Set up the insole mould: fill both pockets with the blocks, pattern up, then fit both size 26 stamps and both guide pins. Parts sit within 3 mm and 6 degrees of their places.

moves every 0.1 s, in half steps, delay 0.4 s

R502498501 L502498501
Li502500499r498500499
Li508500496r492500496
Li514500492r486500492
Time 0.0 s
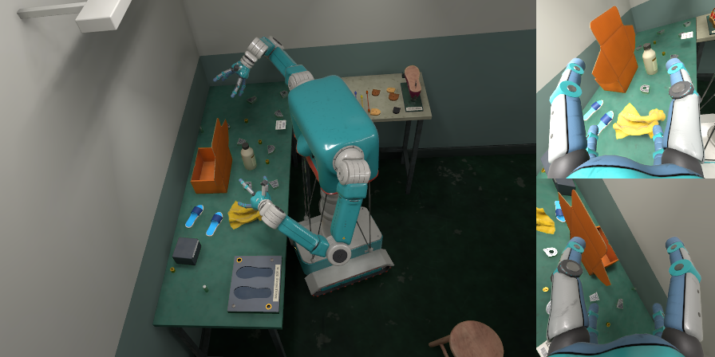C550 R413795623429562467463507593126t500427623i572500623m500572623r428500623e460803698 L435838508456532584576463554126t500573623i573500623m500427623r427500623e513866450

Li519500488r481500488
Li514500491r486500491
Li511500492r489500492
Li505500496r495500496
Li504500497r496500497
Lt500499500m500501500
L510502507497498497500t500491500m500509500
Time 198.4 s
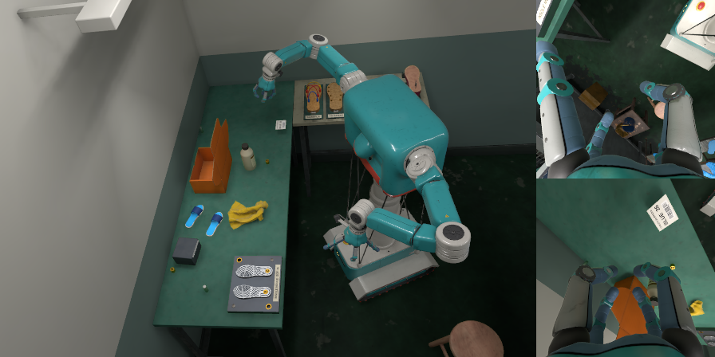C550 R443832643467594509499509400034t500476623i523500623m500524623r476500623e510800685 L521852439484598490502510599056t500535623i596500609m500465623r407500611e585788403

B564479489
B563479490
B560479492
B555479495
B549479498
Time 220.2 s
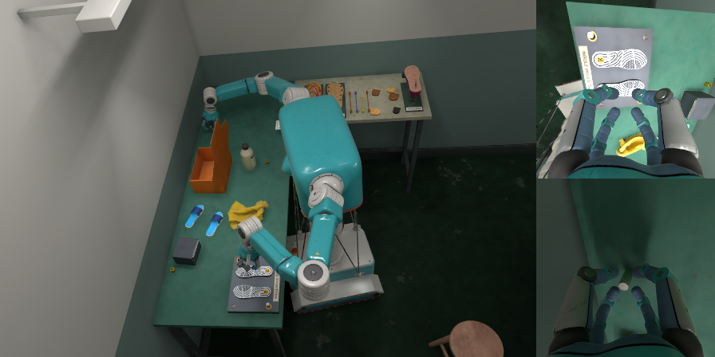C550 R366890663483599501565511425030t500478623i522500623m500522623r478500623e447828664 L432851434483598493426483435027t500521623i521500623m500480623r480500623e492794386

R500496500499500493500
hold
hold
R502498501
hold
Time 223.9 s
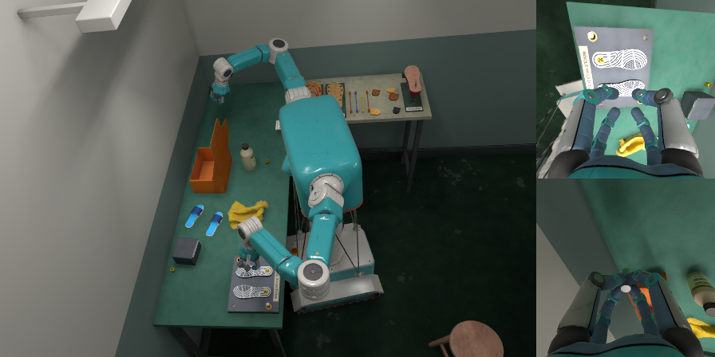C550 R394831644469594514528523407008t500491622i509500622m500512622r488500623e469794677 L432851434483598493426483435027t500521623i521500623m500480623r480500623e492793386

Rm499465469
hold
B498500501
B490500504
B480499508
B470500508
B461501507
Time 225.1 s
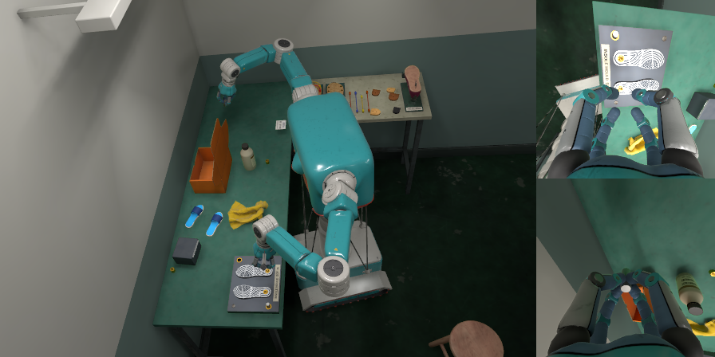C550 R405831643469594512531523408008t500491622i509500622m500512622r488500622e480794679 L451851435483598493429483432027t500521623i521500623m500480623r480500623e517793389

R503496499t499523483i468501473m498465468 B434502535
Rt499523483i468501473m498465468 B435502535
Rt499523483i469501473m498465468r536501467 B438502536
Rt499523483i469501473m498465468r536501467 B443502537
Rt499523483i468501473m498465468r536501467 B450502537
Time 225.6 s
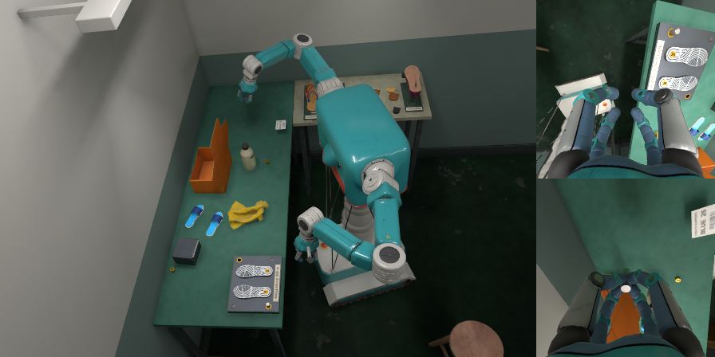C550 R434831642468594510539523411008t500491622i509500622m500512622r488500622e503794684 L497851439484598491435483426027t500521623i521500623m500480623r480500623e562793398

R498498499t499523483i468501473m498465468r536501467 B458501536
Rt499523483i468501473m498465468r536501467 B467501534
Rt499523483i468501473m498465468r536501467 B477501529
Rt499523483i468501473m498465468r536501467 B487501524
Rt499523483i468501473m498465468r536501467 B496501520
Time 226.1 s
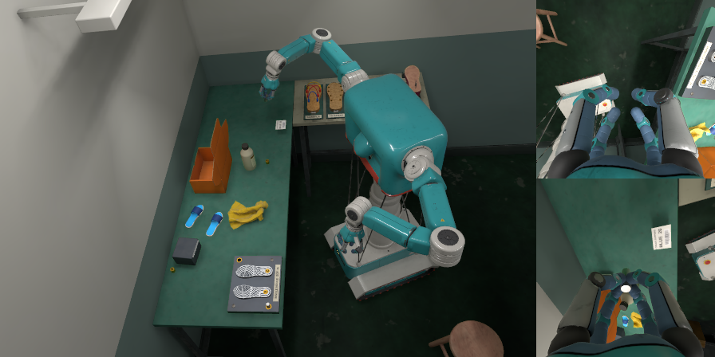C550 R455831644467594508544523413008t500491622i509500622m500512622r488500622e522794690 L530851444484598490439482422027t500521623i521500623m500480623r480500623e600793408

Rt499523483i469501473m498465468r536501467 B501501519
Rt499523483i469501473m498465468r536501467 B503502522
Rt499523483i469501474m498465468r536501467 B504502529
Rt499523483i469501474m498465468r536501467 B505503535
Ri468501474m498464468r536501467 B507504544
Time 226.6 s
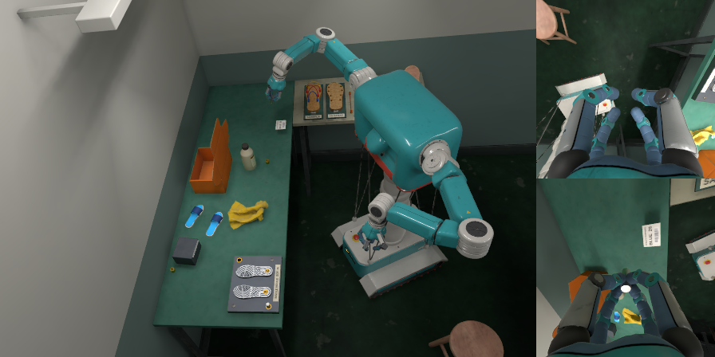C550 R457831638467594506549523416008t500491622i509500622m500512622r488500622e520794688 L544851444485598489444483419027t500521623i521500623m500480623r480500623e615793411

Ri469501474m498464468r536501467 B508505553
Ri469501474m498464468r536501467 B509506558
R500498500t499523484i469501474m498465468r536501467 B510508561
Rt499523484i469501474m498464468r536501467 B510509564
Rt499523483i469501474m498465468r536501466 L501498498 B511511566
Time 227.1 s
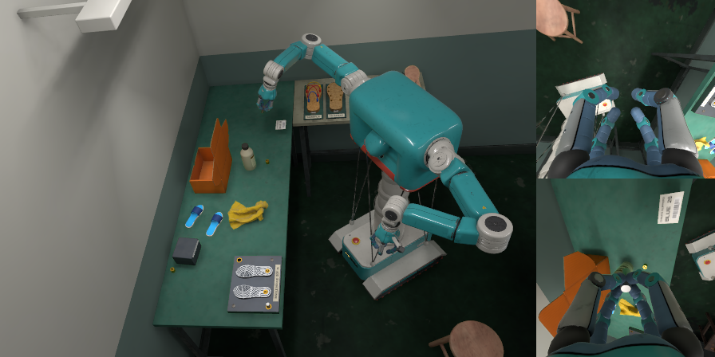C550 R442831614466594500563523426008t500491622i509500622m500512622r488500622e497794674 L561851437487598487459483410027t500521623i521500623m500480623r480500623e635793417

Rt499522483i469501474m498465468r536501467 B511512569
R501496498t499522484i470501475m498465469r535501468 B511514568
Rt499522484i470501476m498466470r535501468 B510516565
Rt499522484i470501476m498466470r535501468 B510518561
Rt499522484i470501476m498466470r535501468 B510520555
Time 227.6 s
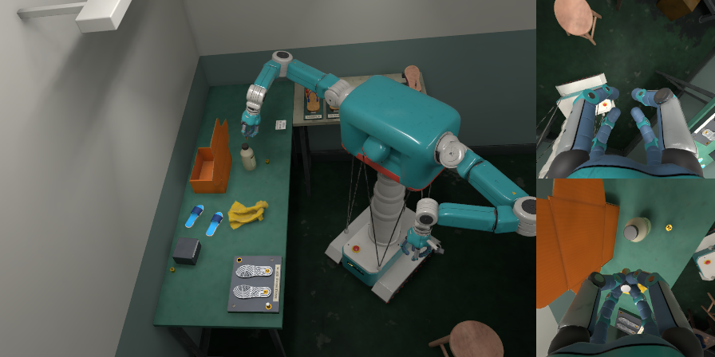C550 R427831573467594492580522444008t500491622i509500622m500512622r488500622e462794641 L588851432490598484483483403027t500521623i521500623m500480623r480500623e667793433

Rt499522484i470501476m498465469r535501468 B509522551
Rt499521484i470502476m498465469r535501468 B507524545
Rt499521485i470502477m498466470r535501468 L500498500 B506526538
R501498503t499521485i470502477m497466470r535501468 B505528530
Rt499522484i470502476m498465469r535501467 B503529522
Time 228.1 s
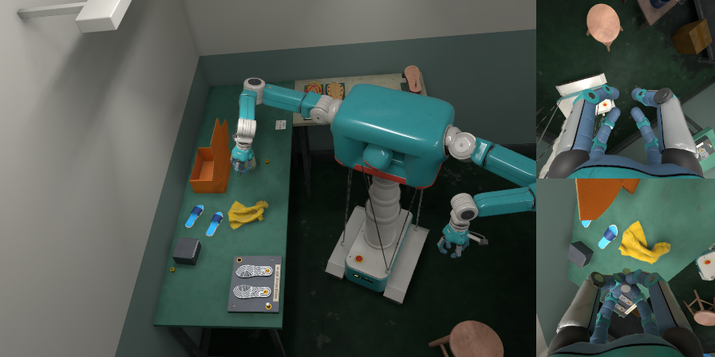C550 R423831521471594483593523470008t500491622i510500622m500512622r488500622e436794597 L617851434495598482512483402027t500521623i521500623m500480623r480500623e693793458

Rt499521484i470502476m497465469r535501467 B501530513
Rt499521485i470502477m497466470r535501468 B500531508
Rt499521485i470502477m497466470r535501469 B498532504
R501496503t499522485i470502476m497465469r535501468
Rt499521485i470502476m497465469r535501468 L499498502
